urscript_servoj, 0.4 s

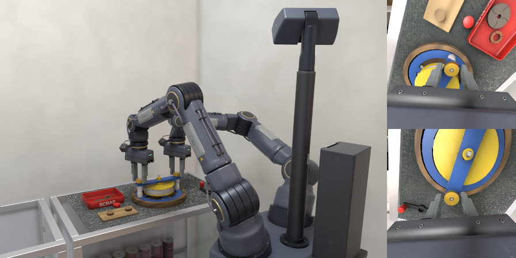R joints 2 64 67 75 -66 95 -36, 502 16 92, 0 0 -100, 99 17 0, 38. L joints -23 37 -21 78 -8 69 108, 540 180 93, 0 0 -100, 98 17 0, 38. Torso joints 573. Base. Camera -463 923 516, 68 -71 -18, -72 -70 1
servoj([0.0390, 1.1084, 1.1698, 1.3042, -1.1585, 1.6594, -0.6263]) # right
rq_move(167) # right
servoj([-0.3929, 0.6489, -0.3747, 1.3600, -0.1314, 1.1966, 1.8801]) # left
rq_move(167) # left
set_torso([0.573])
set_base([0.000, 0.000, 0.0000])

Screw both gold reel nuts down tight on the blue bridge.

servoj([0.0554, 1.1543, 1.2481, 1.3019, -1.2241, 1.7144, -1.3757]) # right
rq_move(255) # right
servoj([-0.4971, 0.6858, -0.5533, 1.3497, -0.0101, 1.2057, 2.5705]) # left
rq_move(255) # left
set_torso([0.572])
set_base([0.000, 0.000, -0.0002])
